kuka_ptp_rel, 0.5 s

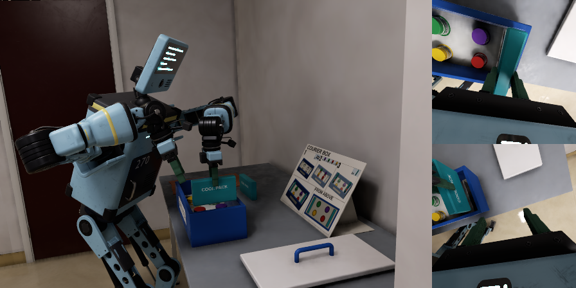R joints 142 75 -96 130 99 -83 27, 416 -295 310, 30 17 -94, 49 -87 -1, 81. L joints 129 0 -98 88 103 -83 121, 436 -83 222, 0 0 -100, 58 -82 0, 30. Torso joints 417. Base. Camera 898 -1176 591, -37 91 -19, 93 36 -6

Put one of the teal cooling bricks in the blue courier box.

L: PTP_REL {A1 -5.91, A2 1.08, A3 -2.50, A4 -1.56, A5 -1.08, A6 4.29, A7 -3.06}
L: GRIP(20.9)
